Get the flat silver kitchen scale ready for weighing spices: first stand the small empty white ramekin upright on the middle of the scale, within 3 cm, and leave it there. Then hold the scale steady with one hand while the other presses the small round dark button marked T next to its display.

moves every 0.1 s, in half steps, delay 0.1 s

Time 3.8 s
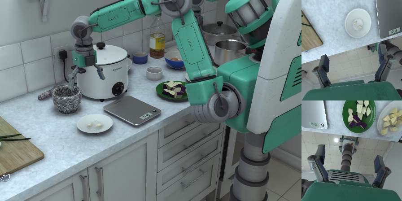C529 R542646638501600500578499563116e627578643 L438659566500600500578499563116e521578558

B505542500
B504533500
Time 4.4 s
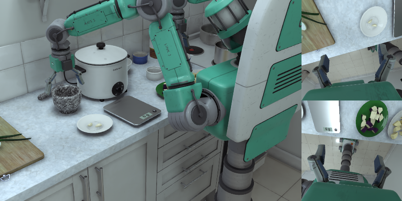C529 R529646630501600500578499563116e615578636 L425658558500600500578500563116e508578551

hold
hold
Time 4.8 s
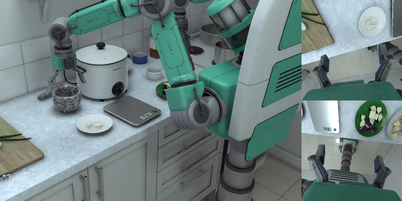C529 R530646631500600500578500563116e614578635 L426658559500600500578500563116e507578550

R493506517 L498498496 B500500500
R491516543503500501500
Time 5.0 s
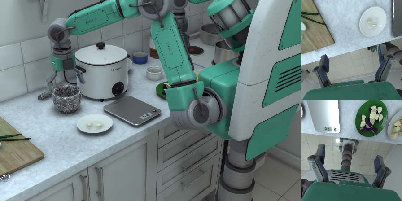C529 R529647631500600500578499563116e613579635 L425658558500600500578500563116e507578550

R487528574505500504500
R482536592505500506500
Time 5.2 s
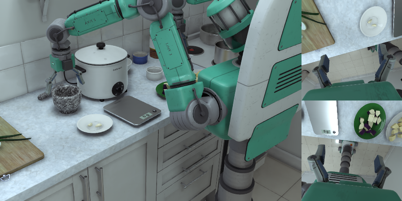C529 R527650638500600502578499563116e612580638 L425658558500600500578500563116e507578550

R478540601505500506500
R474540603508500507500e474538545
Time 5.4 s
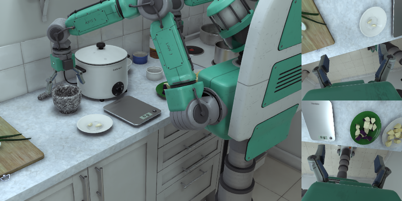C529 R525654649498600503578500563116e610583642 L426658559500600500578500563116e507578550

R475540605511500508500e474540545 L504498498
R475542605511500508500
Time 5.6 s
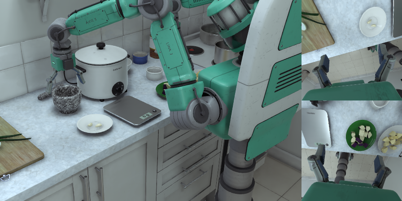C529 R521660662495600507578499563116e608587647 L426658559500600500578500563116e507578550

R475542605509500509500
R476542602509500509500
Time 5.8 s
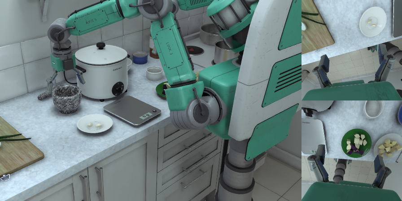C529 R519663670493599509578500563116e606591651 L426658559500600500578500563116e507578550

R476546602511500508500
R476550598510500506500
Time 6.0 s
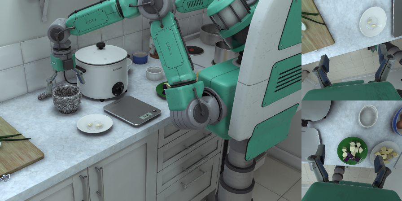C529 R516668681490599512578500563116e603596655 L426658559500600500578500563116e507578550

R474556594507500505500e465570541
R476560589505500506500
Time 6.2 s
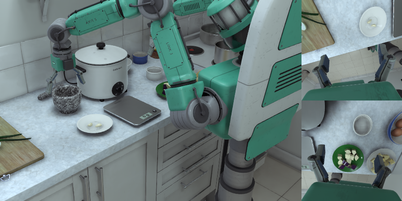C529 R513676693489598515578499563116e600602658 L426658559500600500578500563116e507578550

R480564575
R484564560
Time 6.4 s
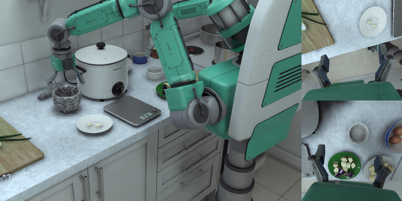C529 R511681699488598515578500563116e597609662 L426658559500600500578500563116e507578550

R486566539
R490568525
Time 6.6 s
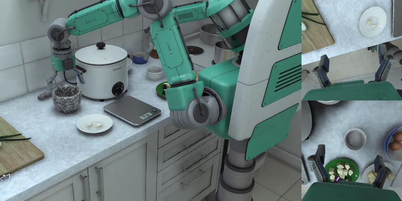C529 R509688704488598516578500563116e594615664 L426658559500600500578500563116e507578550

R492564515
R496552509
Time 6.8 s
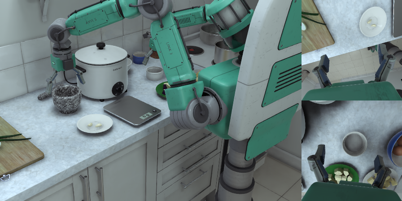C529 R508695706488598516578500563116e591620665 L426658559500600500578500563116e507578550

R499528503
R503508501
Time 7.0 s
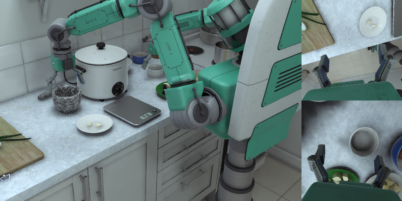C529 R507699706487598516578500563116e590622665 L426658559500600500578500563116e507578550

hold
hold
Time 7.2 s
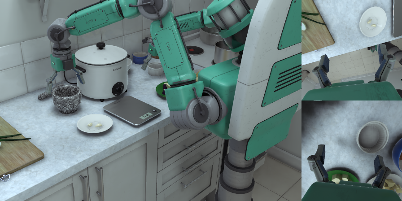C529 R507699706487598516578500563116e590622665 L426658559500600500578500563116e507578550

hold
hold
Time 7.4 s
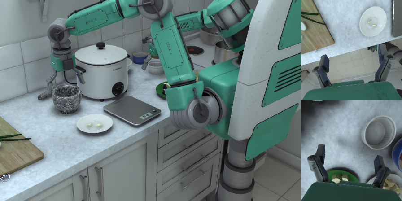C529 R507699706487598516578500563116e590622665 L426658559500600500578500563116e507578550

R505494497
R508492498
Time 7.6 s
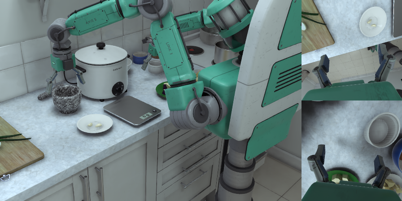C529 R507699706487598516578500563116e591622665 L426658559500600500578500563116e507578550

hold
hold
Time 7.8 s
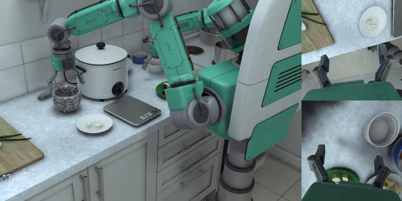C529 R508699706487598516578500563116e591621665 L426658559500600500578500563116e507578550

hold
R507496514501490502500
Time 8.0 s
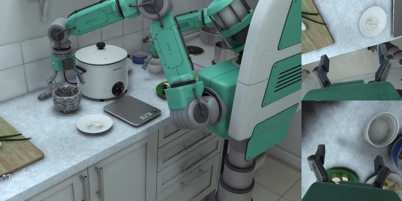C529 R508699706487598516578500563116e591621665 L426658559500600500578500563116e507578550

R511494530502478504500
R515492537503470505500
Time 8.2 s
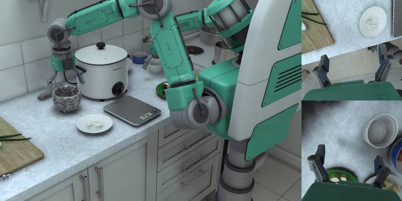C529 R509698710484598516571500570116e593622667 L426658559500600500578500563116e507578550

R513494534504466507500
R513494529504464507500
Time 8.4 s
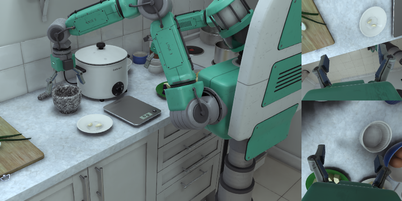C529 R510698713481597515564501577116e595623670 L426658559500600500578500563116e507578550

R513494529503466505500e522528529
R512494528503466505500
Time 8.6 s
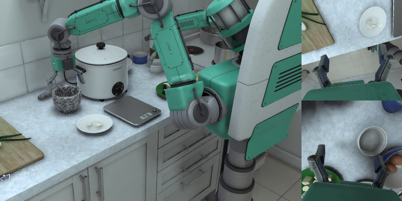C529 R510698716478597513554501584116e598624673 L426658559500600500578500563116e507578550

R512494528504466507500
R510494529504464507500
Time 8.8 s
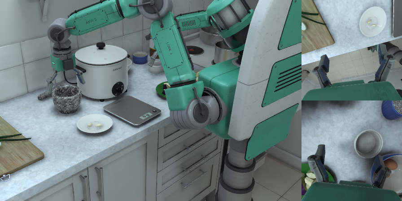C529 R511697719474596511543501590116e601626676 L426658559500600500578500563116e507578550

R510492529504466507500
R511494530503466505500
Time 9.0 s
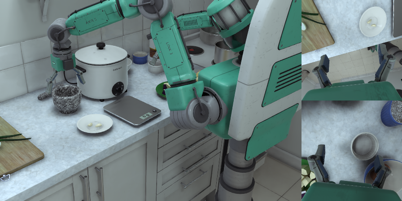C529 R512697722471595509532501595116e602628678 L426658559500600500578500563116e507578550

R513496534503466505500
R512500537503472505500
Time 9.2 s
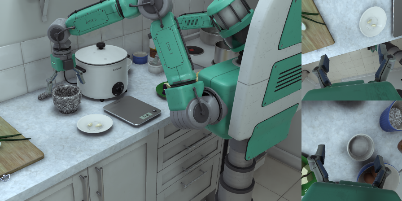C529 R513697726468594505517500599116e603631679 L426658559500600500578500563116e507578550

R508510534502480504500
R498526523501490502500
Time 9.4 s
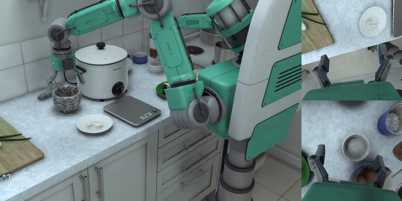C529 R514698729466594504512500599116e603635680 L426658559500600500578500563116e507578550

R490542512501496502500
R486546503
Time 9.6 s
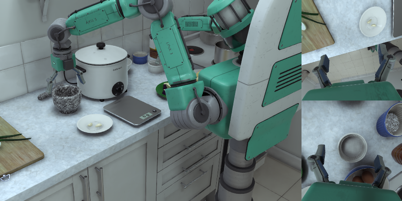C529 R512703731466594503510500599116e600640679 L426658559500600500578500563116e507578550

R488542499
R490536498
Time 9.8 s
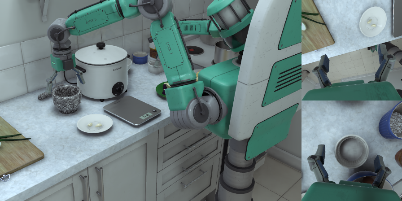C529 R510708731466594503510500599116e597644678 L426658559500600500578500563116e507578550

R492530497
R496518497
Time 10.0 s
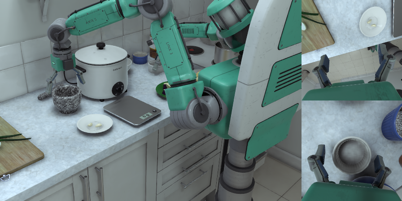C529 R509710731466594504510500599116e595647677 L426658559500600500578500563116e507578550

hold
hold
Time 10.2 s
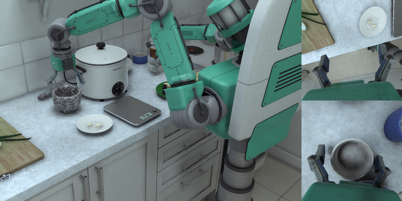C529 R509712731466594504510500599116e594649677 L426658559500600500578500563116e507578550

hold
hold
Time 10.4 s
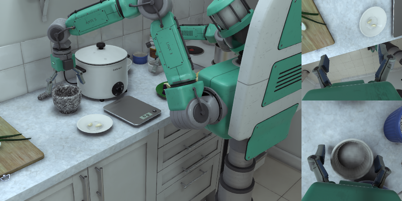C529 R509711731466594504510500599116e595648677 L426658559500600500578500563116e507578550

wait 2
R507496496
hold
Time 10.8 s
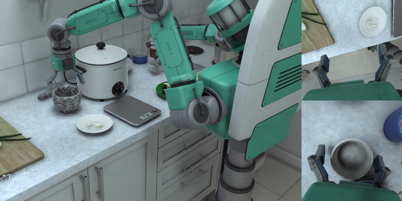C529 R509711731466594504510500599116e595648677 L426658559500600500578500563116e507578550

hold
hold
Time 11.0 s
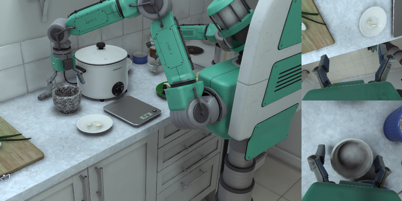C529 R509711731466594504510500599116e595648677 L426658559500600500578500563116e507578550

R505496497500500500460
R505496497500500500460
R504498495500500500460
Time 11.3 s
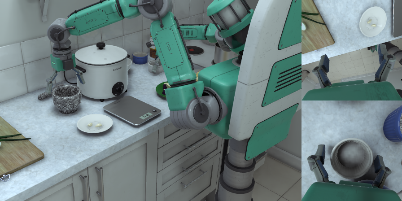C529 R509711731466594504510500599116e595648677 L426658559500600500578500563116e507578550

hold
R505496497500500500460
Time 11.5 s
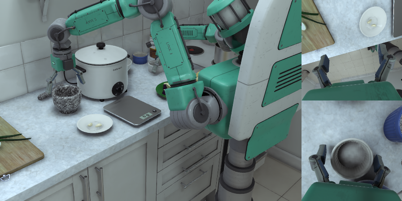C529 R509711731466594504510500599095e595648677 L426658559500600500578500563116e507578550

R505496497500500500460
R505496497500500500490
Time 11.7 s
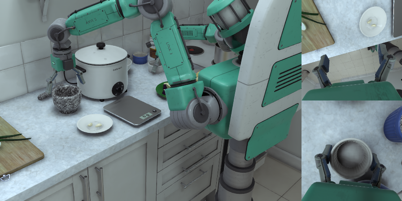C529 R509711731466594504510500599095e594648677 L426658559500600500578500563116e507578550

R505496497500500500490e498520496
R507496496500500500490e501524502
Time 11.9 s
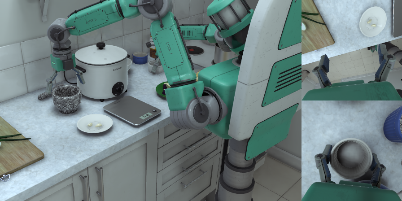C529 R509711731466594504510500599095e595649677 L426658559500600500578500563116e507578550

Re501524502
hold
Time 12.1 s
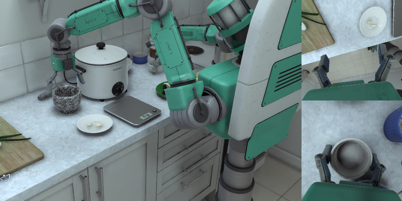C529 R509711731466594504510500599095e596651678 L426658559500600500578500563116e507578550

R504496495e492526497
Re495532498
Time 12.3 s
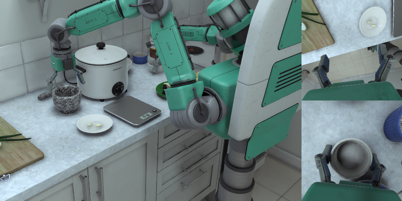C529 R509711731466594504510500599095e596652678 L426658559500600500578500563116e507578550

hold
R506486495e497514499
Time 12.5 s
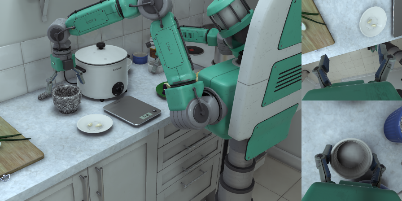C529 R509711731466594504510500599095e597654679 L426658559500600500578500563116e507578550

R503466487
R502440477
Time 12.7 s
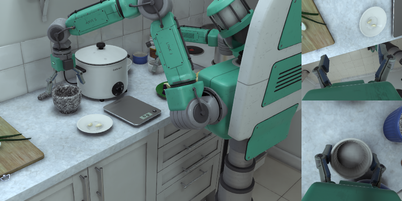C529 R509709731466594504510500599095e598654680 L426658559500600500578500563116e507578550

R498418465
R496410448
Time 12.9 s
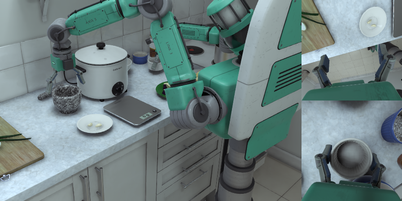C529 R508702728466594504511499599095e600649681 L426658559500600500578500563116e507578550

R492424428
R491446412498502501500
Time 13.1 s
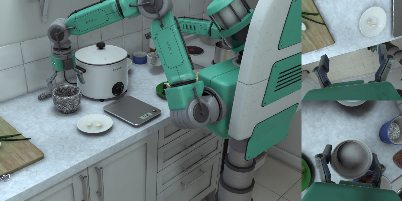C529 R507694721466594504511499599095e603643682 L426658559500600500578500563116e507578550

R489470395498504501500e521474505
R489484387e513482503
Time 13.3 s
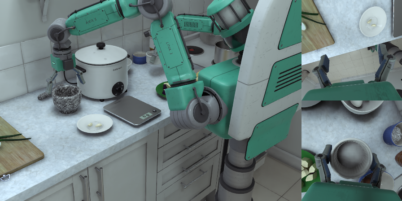C529 R505690708466594505512500599095e606639683 L426658559500600500578500563116e507578550

R487494383500504500500
R487494383498506501500
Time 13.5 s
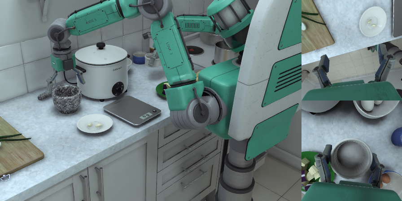C529 R504690699466594505513499599095e607637683 L426658559500600500578500563116e507578550

R487496383497506499500
R485496384499506498500e474482480
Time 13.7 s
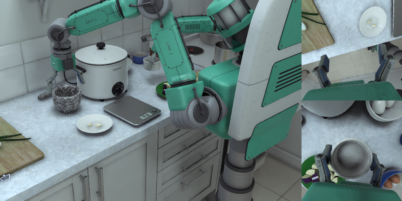C529 R502690687466594506516500599095e606633681 L426658559500600500578500563116e507578550

R482496386500506500500e465486475
R477496386500508500500e457486468
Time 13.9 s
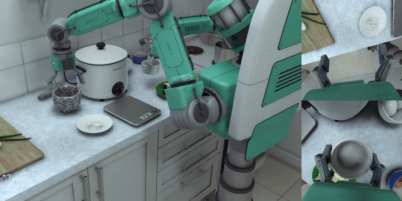C529 R500690675466594507518499598095e603631679 L426658559500600500578500563116e507578550

R472496389498508501500e451486462
R467494389498506501500e443488455
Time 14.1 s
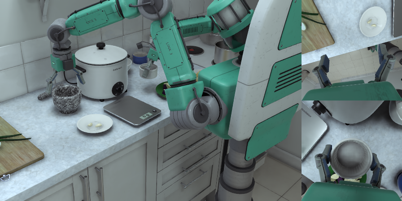C529 R497690664467594507521500598095e599629675 L426658559500600500578500563116e507578550

R466496389500506500500e440492450
R464494390500506500500
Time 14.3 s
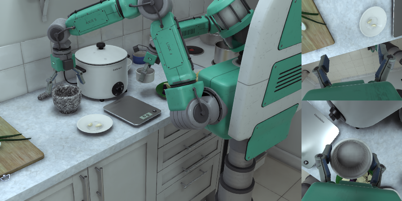C529 R493690653467594508523500597095e593628670 L426658559500600500578500563116e507578550

R462496391500506500500
R463498393498504501500e438502435
